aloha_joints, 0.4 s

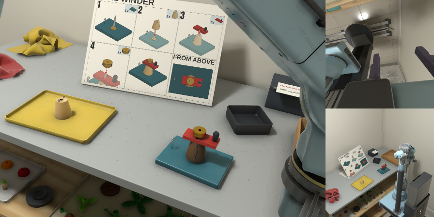R joints 49 14 -22 114 -10 62 -91, 219 -379 993, 0 0 -100, 0 -100 0, 72. Torso joints 452. Base. Camera -37 -313 1287, 80 30 -52, 40 -92 7
[0.847, 0.244, -0.387, 1.990, -0.179, 1.087, -1.585, 1.00, 0.452, 0.000, 0.000, 0.000]

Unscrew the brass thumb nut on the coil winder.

[0.810, 0.242, -0.401, 1.997, -0.174, 1.082, -1.459, 0.47, 0.452, 0.000, 0.000, 0.000]
